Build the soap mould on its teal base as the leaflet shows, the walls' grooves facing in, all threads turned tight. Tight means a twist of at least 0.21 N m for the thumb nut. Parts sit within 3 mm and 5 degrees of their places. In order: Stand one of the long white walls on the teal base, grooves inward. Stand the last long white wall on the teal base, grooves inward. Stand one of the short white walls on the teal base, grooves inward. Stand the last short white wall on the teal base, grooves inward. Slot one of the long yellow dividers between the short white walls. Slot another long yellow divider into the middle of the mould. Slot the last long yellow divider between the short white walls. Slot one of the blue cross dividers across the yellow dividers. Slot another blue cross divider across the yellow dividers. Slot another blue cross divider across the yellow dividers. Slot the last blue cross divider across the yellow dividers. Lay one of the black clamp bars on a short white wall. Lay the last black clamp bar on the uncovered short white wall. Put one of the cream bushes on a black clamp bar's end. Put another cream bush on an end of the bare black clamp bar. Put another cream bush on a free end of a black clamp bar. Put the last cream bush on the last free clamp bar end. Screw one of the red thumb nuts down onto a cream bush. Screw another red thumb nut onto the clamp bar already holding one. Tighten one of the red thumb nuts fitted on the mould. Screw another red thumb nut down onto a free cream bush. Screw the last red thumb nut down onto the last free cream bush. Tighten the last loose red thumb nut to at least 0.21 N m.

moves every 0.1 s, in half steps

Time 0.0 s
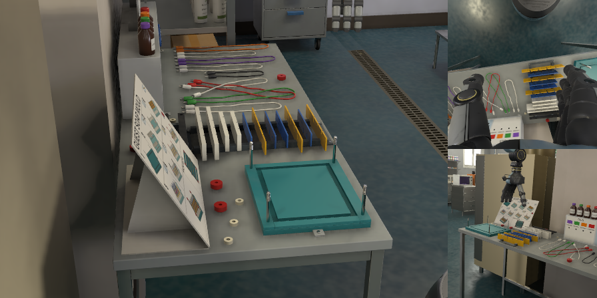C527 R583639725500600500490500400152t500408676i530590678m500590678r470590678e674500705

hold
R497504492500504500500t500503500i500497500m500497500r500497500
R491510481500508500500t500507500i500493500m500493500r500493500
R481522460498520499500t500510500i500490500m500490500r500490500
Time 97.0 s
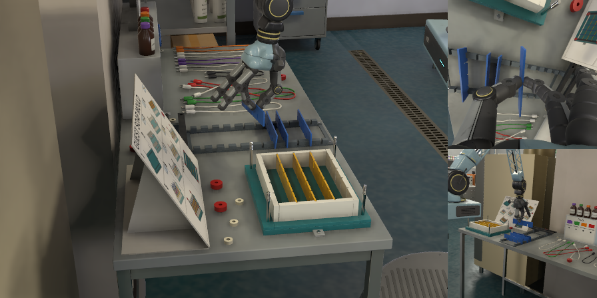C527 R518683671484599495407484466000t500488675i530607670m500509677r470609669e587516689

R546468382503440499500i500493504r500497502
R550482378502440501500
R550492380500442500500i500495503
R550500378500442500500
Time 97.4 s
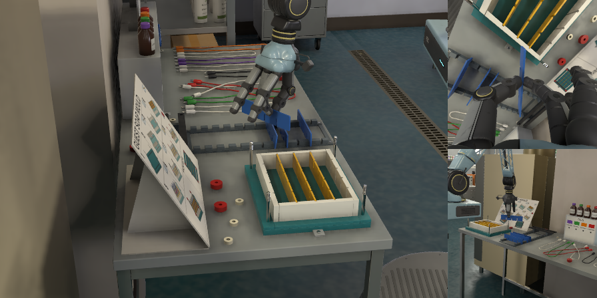C527 R528678648487599491429484431000t500488675i530600674m500509677r470607671e592512683

R548502379500442500500
R549500377500442500500
R549500377500448500500
R551504376499452502500
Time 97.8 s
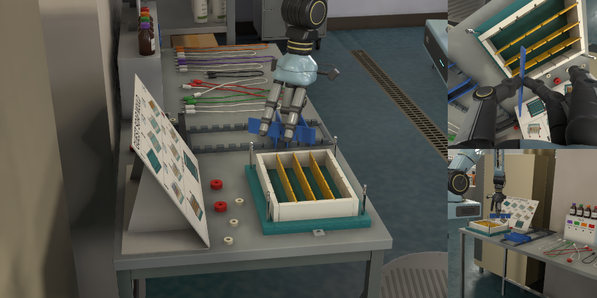C527 R537678623491599487461485409000t500488675i530598675m500509677r470607671e591514676

R552508374499452502500
R550516378499452502500
R545524389500454500500
R537532407498458499500
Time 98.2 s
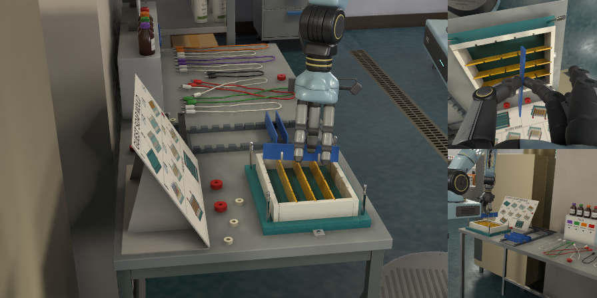C527 R547681599495599485493485401000t500488675i530598675m500509677r470607671e587518664

R528540431497464501500
R518540457497474501500
R509534480
R503522493
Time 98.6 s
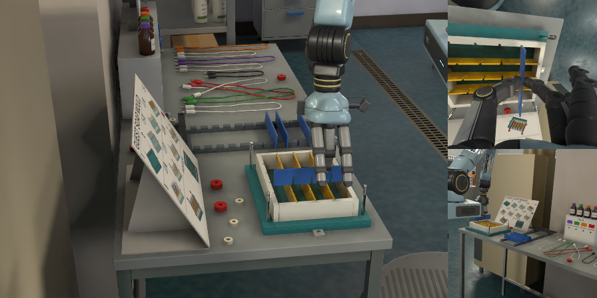C527 R551688589497599484512485402000t500488675i530598675m500509677r470607671e582525658

hold
hold
hold
hold
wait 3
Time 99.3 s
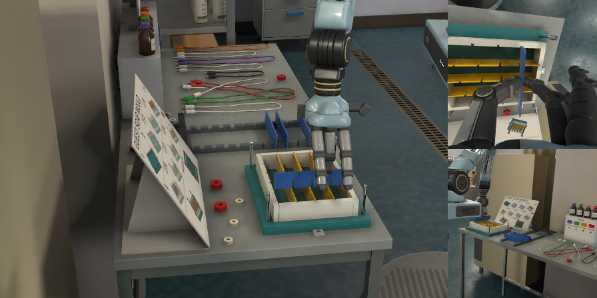C527 R551690588497599484511484402000t500488675i530598675m500509677r470607671e581526657

R498506499502500501500
R498510499503500504500
R499510497
R502504496
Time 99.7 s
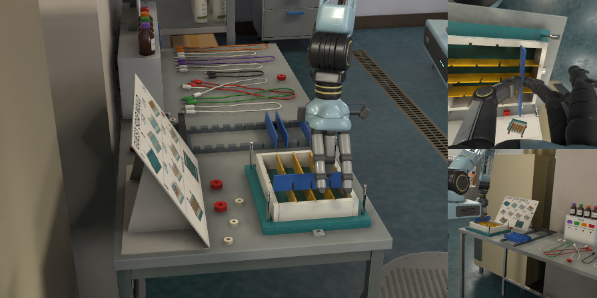C527 R551692588496599485512485402000t500488675i530598675m500509677r470607671e582526655

R499502502
R498502504
R500504500
R502502496
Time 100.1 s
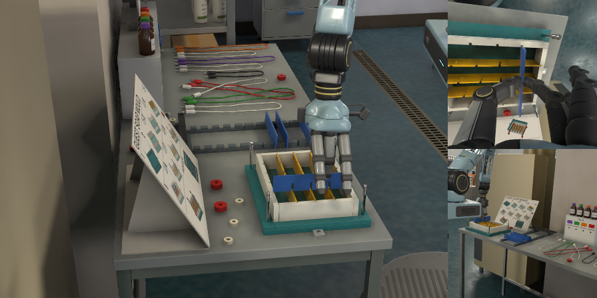C527 R551693588496599485512485402000t500488675i530598675m500509677r470607671e582526654

R500502500
R500502504
R501502503
R502502496
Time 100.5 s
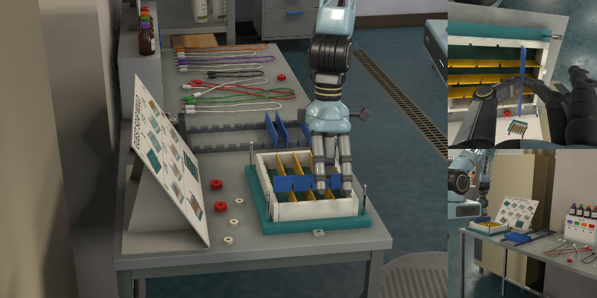C527 R551693588496599485512485402000t500488675i530598675m500509677r470607671e581527654

R499502497
R498504504
R498504504
R501504498
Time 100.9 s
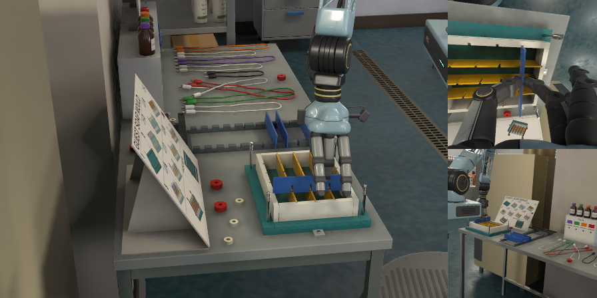C527 R551694588496599485512485402000t500488675i530598675m500509677r470607671e581527653

R502504496501500498500
R500504500
R499504502
R499506502
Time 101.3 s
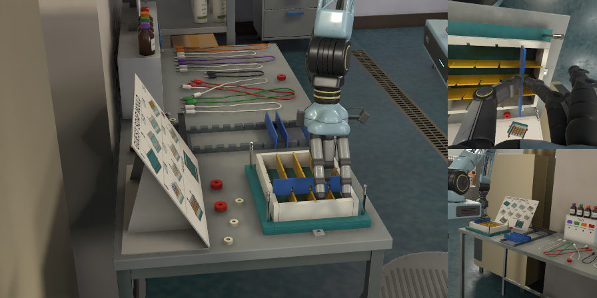C527 R551695588497599485511486402000t500488675i530598675m500509677r470607671e580528653

hold
hold
hold
hold
R502506501499500497500
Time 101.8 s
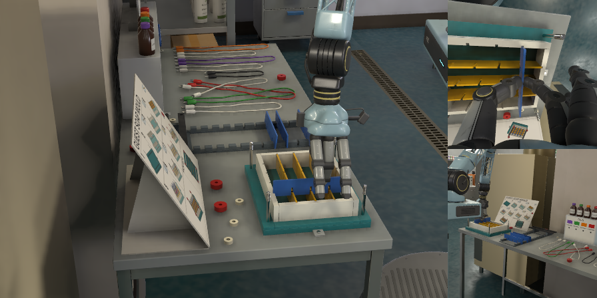C527 R551695588497599485511486402000t500488675i530598675m500509677r470607671e580529653

R502514501
R499518502497500496500
R500518500
R499520502496500498500
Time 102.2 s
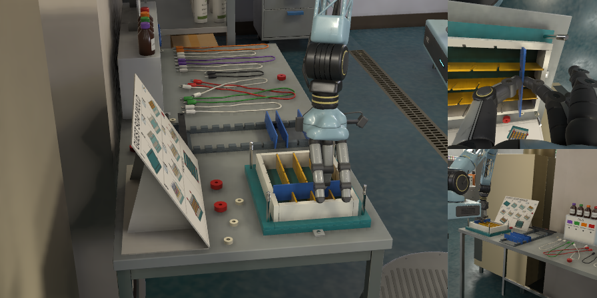C527 R551698588499599484511484402000t500488675i530598675m500509677r470607671e577531654

R501522503
R499520502496500500500
R500516500
R500512500
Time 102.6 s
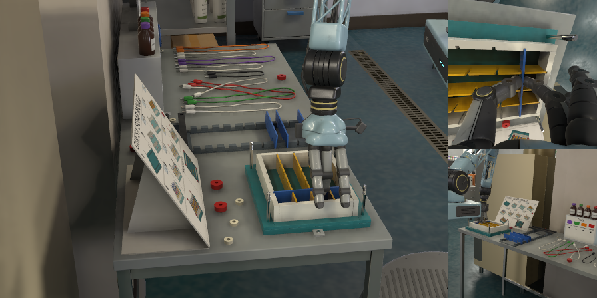C527 R551702588499598482511482402000t500489675i530598675m500509677r470607671e575534653

R502510501
R500506500
hold
hold
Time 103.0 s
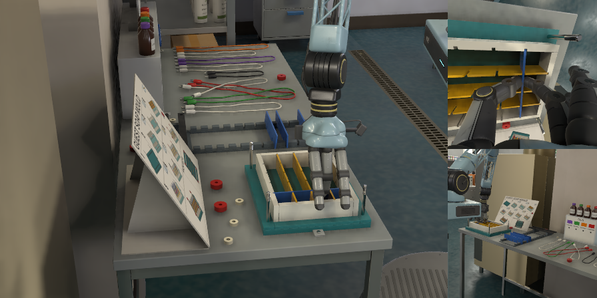C527 R551703588499598482511482402000t500489675i530598675m500509677r470607671e574534653

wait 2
Rt500511496m500482492
R500502500t500500499m500499500
Rt500499500m500501500
R500500500
Rt500499500m500500499
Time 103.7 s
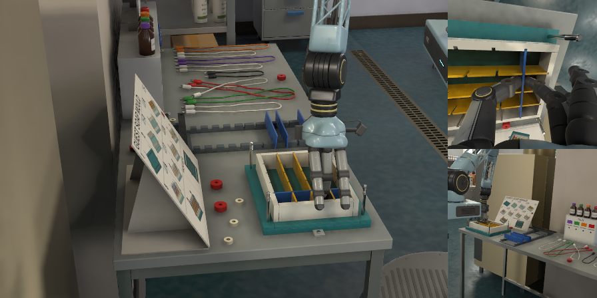C527 R551703588499598482511482402001t500487675i530598675m500512678r470607671e574534653

R502498501
R502496501t500498500m500500499
R500492500t500498500
R500480500m500501500
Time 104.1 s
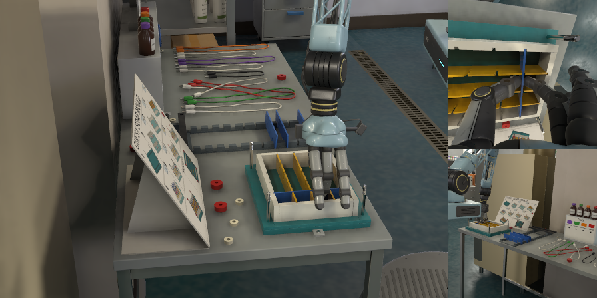C527 R551703588499598482511482402003t500485675i530598675m500512677r470607671e575534653

R498464504
R496438518500508500500i500507496m500502500r500505497
R492422540500518500500i500514491r500510493
R484430576501532498500t500499501i500515490r500513490
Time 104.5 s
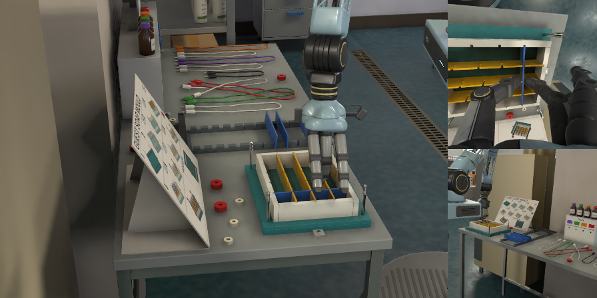C527 R550694590498598482508482402005t500485675i530602674m500513677r470609670e580526660

R477454611501544498500i500515490m500501501r500512491
R471480628501550498500i500513490r500508493
R471492632501554498500i500510492r500505496
R472498630501556498500r500504496
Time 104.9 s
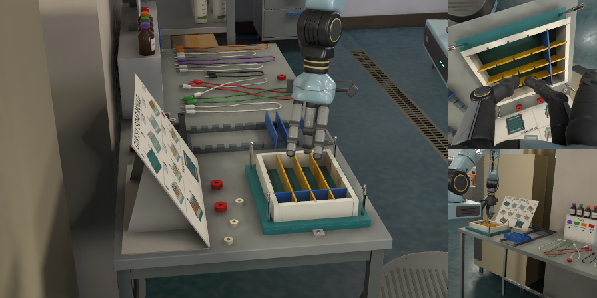C527 R546686612493598483479482404008t500484676i530620661m500515678r470621660e587517671

R471500628501560498500i500505496
R474500627502564496500i500505496r500502498
R473500624501566498500i500503497
R473500624501564498500
